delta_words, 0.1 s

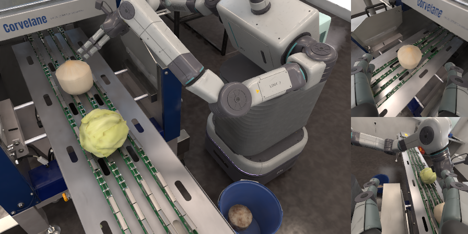R -88 433 950, 21 39 -90, -88 -31 -35, 126, tips 0 -75 146, 12 74 147, -12 74 147. L -266 515 825, -76 63 16, 20 0 98, 126, tips 0 83 140, 12 -82 142, -12 -82 142. Camera 1472, 1 73 68, 100 -1 0

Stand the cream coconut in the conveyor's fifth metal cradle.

done
